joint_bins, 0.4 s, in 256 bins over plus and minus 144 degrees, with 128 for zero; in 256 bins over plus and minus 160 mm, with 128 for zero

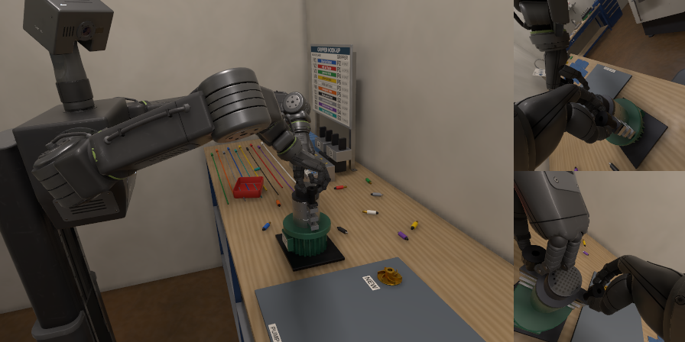R joints 112 22 -119 102 66 -65 97, 563 -55 220, -1 1 -100, 99 -15 -1, 21, tips 12 22 104, 20 55 104, 5 57 104, -8 34 54, -18 33 49. L joints 89 26 -91 68 124 -72 -68, 563 50 219, 0 0 -100, 24 97 0, 21, tips 13 -22 104, 20 -56 105, 5 -56 104, -8 -34 54, -18 -33 49. Torso joints 832. Base. Camera 285 -818 604, 17 91 -37, 97 -22 -9

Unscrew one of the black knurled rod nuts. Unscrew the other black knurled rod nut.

126 136 128 125 144 151 75 11 128 136 124 128 123 126 128 123 126 128 128 127 129 129 126 138 135 114 149 105 153 185 14 130 121 124 127 132 126 127 132 126 128 128 127 129 128 127 128 128 128 128
